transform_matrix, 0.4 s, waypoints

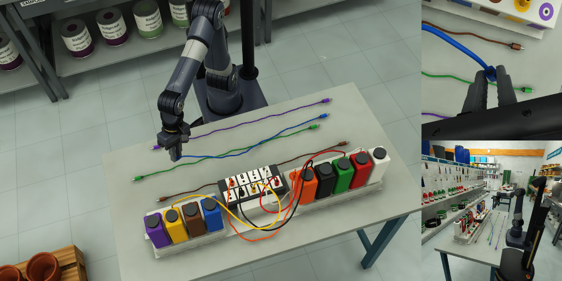R 416 -266 176, 28 -15 -95, 49 -83 27, 15. Base. Camera 1222 -237 1443, -55 7 -83, 27 96 -10
matrix: 0.825 0.491 0.279 0.416 0.542 -0.827 -0.149 -0.266 0.158 0.274 -0.949 0.176; gripper: 0.015
base: 0.000 0.000 0.000

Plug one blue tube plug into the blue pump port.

matrix: 0.830 0.218 0.513 0.471 0.277 -0.960 -0.040 -0.219 0.484 0.175 -0.857 0.166; gripper: 0.000
